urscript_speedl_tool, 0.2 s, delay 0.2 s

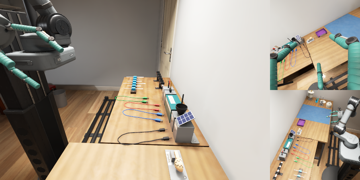R -240 87 316, 80 56 -23, -3 -34 -94, 128. Base. Camera 457, 0 42 91, 100 1 0

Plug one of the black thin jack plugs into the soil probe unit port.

speedl(in_tool([-0.003, -0.011, 0.007, 0.09, -0.03, -0.13]), a=5)
rq_move(80)
set_base([0.000, 0.000, 0.00])
